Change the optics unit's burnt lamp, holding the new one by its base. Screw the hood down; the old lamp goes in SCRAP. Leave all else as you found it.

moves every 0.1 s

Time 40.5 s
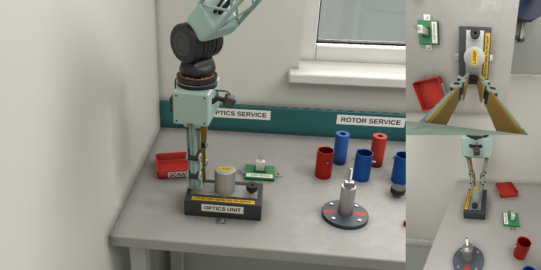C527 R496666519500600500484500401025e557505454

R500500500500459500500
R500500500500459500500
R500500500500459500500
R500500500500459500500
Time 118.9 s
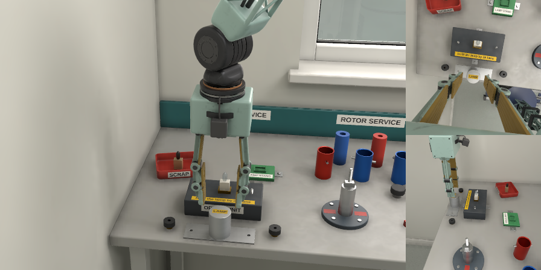C527 R509659489500600501599500486068e563484437

R500506500
hold
hold
R500509500
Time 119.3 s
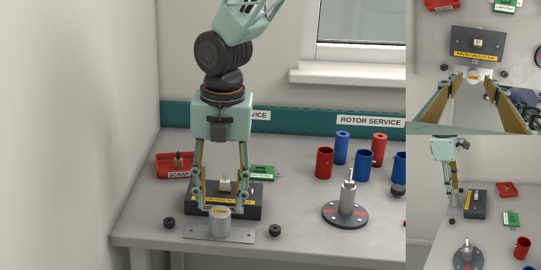C527 R509662489500600500599500485068e563485438

R500516500
R500521501
R500516500
R500510500
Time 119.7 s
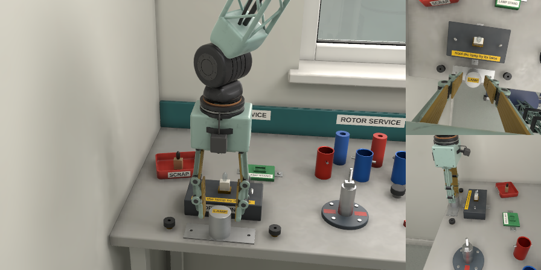C527 R509669489500600499599500486068e560490441

R500504500
hold
R500500500500500500474
hold
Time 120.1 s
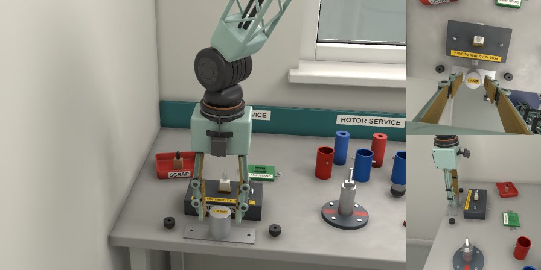C527 R509670489500600500599500486068e560490441

hold
hold
hold
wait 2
R500500500500500500490
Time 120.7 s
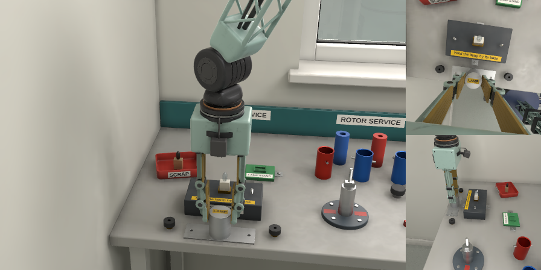C527 R509670489500600500599500486049e560491441

hold
hold
hold
hold
R500491500
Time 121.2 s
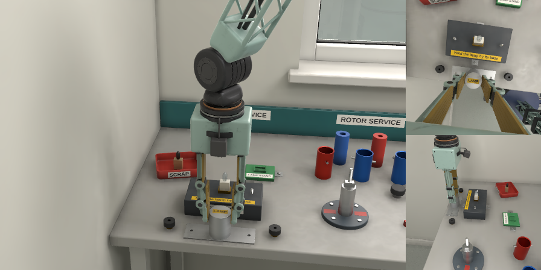C527 R509670489500600499599500486049e560491441

R500481500
R500466501
R501457503
R501451509
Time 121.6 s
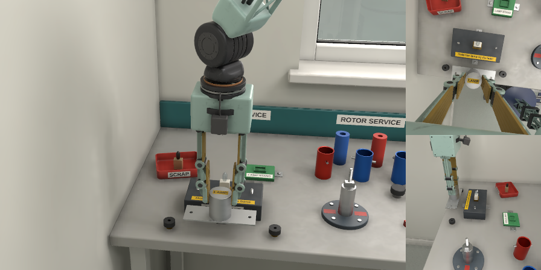C527 R509655490500600500599500486049e564483437

R502452515
R503463525
R504475535
R505490544
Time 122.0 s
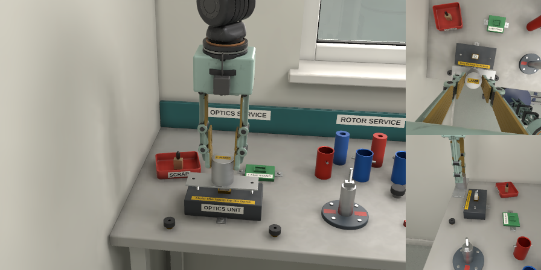C527 R510642499500600499599500486049e571478437

R505499547
R504506540
R503509528
R502507514
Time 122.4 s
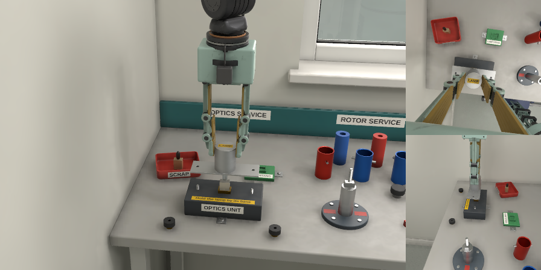C527 R512643516500600498599500486049e572485447

hold
R500499499502500500500
R500499499
R500502500
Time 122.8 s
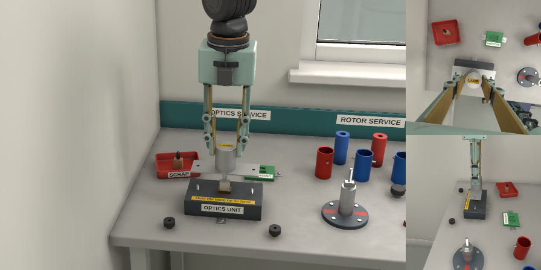C527 R513643517500600500599500486049e572485446

R499513500
R499524500
R499529500
R500525500
